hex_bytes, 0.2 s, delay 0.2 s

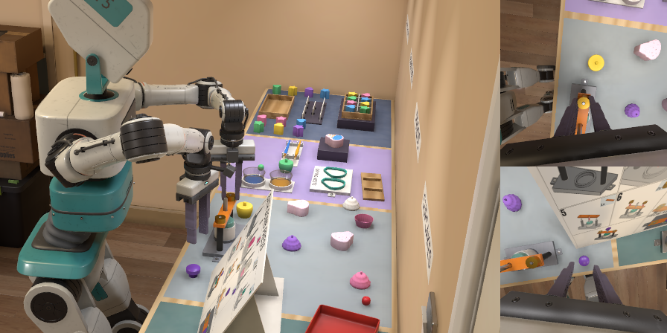R -103 919 1585, 0 100 0, -47 0 -88, 46. L -24 930 1833, 0 100 0, 99 0 10, 27. Base. Camera 1049, 1 42 91, 100 -4 0

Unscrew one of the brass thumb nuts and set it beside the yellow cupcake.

8287DA7B38007FDB6EA328008008007FC802255FF9800800800
